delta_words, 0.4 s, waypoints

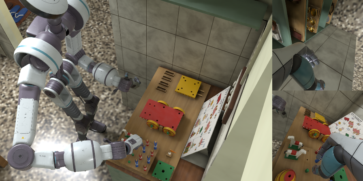R -61 1622 645, 2 100 0, 72 -1 69, 11, tips 22 36 154, 23 81 155, 9 54 93. L -96 1874 1320, -16 34 93, -70 -70 14, 56, tips 22 -19 153, 30 -96 155, 6 -96 154. Base. Camera 2585, -3 84 54, 100 3 0

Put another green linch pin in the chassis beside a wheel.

R left 7 down 67 near 4 ccw 12 tipleft 1 open 1t500502500i500500500m500501499 L right 1 open 1t500500500i500500500m500500500 B500500500
